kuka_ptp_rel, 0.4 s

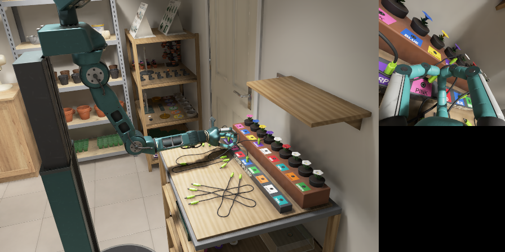R joints -4 13 76 58 -28 23, 685 42 101, 97 -21 -15, -17 -95 25, 1, tips 0 -14 138, 4 2 137, -8 4 138. Torso joints 734. Base. Camera 124 -1185 808, 23 87 -43, 96 -28 -5

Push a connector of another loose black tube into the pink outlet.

PTP_REL {A1 0.08, A2 1.40, A3 -5.61, A4 6.70, A5 1.95, A6 -8.05}
GRIP(0.0)
